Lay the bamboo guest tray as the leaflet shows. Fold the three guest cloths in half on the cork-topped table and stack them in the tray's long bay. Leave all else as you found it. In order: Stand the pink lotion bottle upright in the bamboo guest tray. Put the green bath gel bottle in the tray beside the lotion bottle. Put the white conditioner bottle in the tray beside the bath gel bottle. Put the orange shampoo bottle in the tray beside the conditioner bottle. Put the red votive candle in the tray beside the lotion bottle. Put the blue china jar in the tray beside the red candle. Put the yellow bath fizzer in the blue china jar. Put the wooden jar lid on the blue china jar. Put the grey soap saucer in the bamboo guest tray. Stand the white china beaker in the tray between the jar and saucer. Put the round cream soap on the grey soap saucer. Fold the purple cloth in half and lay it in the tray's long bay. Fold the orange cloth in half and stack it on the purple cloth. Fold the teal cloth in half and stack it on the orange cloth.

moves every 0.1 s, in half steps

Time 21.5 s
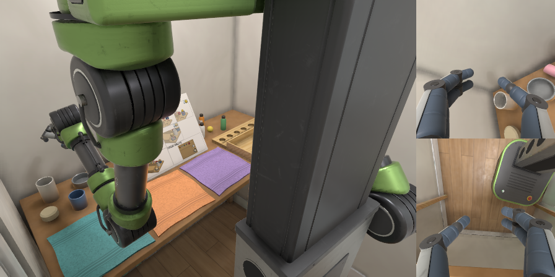C530 R565672431500600500443500418055t500463646i512536647m488536647e591594341 L364611443419539544555576534043t500531646i512471647m488471647e451618359

L513520498522472466500
L514520500522472466500
L518522501521472464500
L520522502522472463500
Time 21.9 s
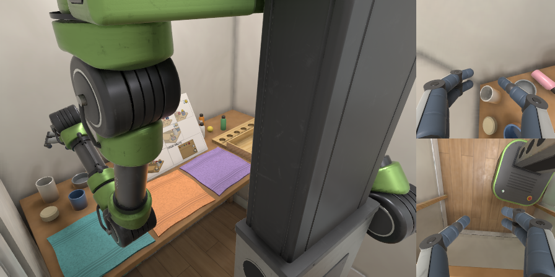C530 R565672431500600500443500418055t500463646i512536647m488536647e591594341 L366615443422550536562559552043t500531646i512471647m488471647e451618359

L521524504521474461500
L523524505521474461500
L524524507519474463500
L526524508519474463500
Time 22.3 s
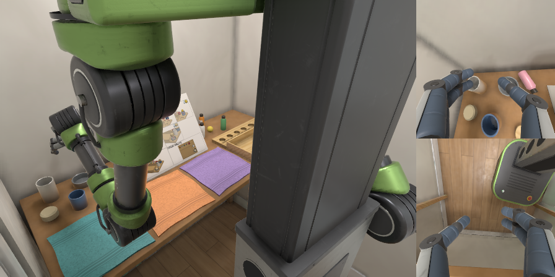C530 R565672431500600500443500418055t500463646i512536647m488536647e591594341 L370619444429563531563538567043t500531646i512471647m488471647e451618360

L527524512518476461500
L529524514519476460500
L529524516519476460500
L529524519518476459500
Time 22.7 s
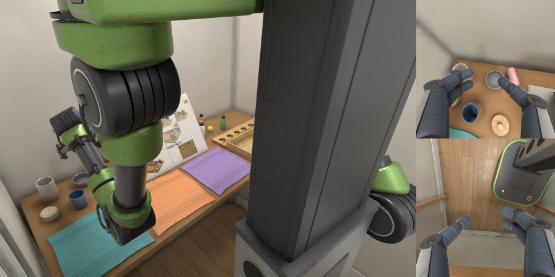C530 R565672431500600500443500418055t500463646i512536647m488536647e591594341 L373623446438573529560519578043t500531646i512471647m488471647e451618360

L527524524518476459500
L523528531518476461500
L514540544518480470500
L502552555514484480500
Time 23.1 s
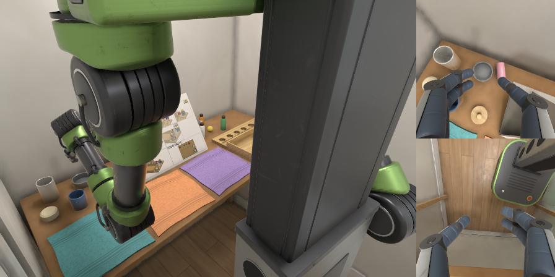C530 R565672431500600500443500418055t500463646i512536647m488536647e591594341 L378629451453583530549497587043t500531646i512471647m488471647e450618362

L500564564
L500570564504496496500
L505572558501500499500
L507566548
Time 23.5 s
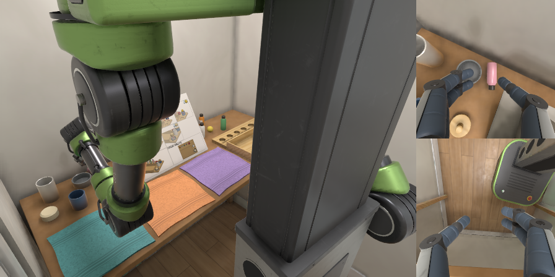C530 R565672431500600500443500418055t500463646i512536647m488536647e591594341 L378640461456585531545491589043t500531646i512471647m488471647e449616365

L509560537
L510552527
L510544518
L510532513
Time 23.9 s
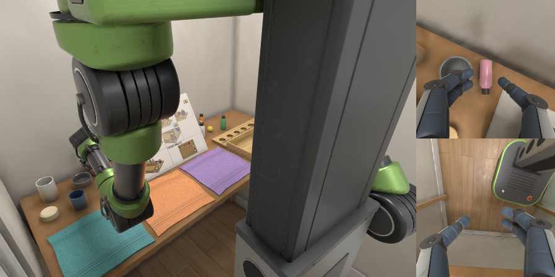C530 R565672431500600500443500418055t500463646i512536647m488536647e591594341 L379650467456584531545491589043t500531646i512471647m488471647e449616367

L506520506
hold
hold
L501500499
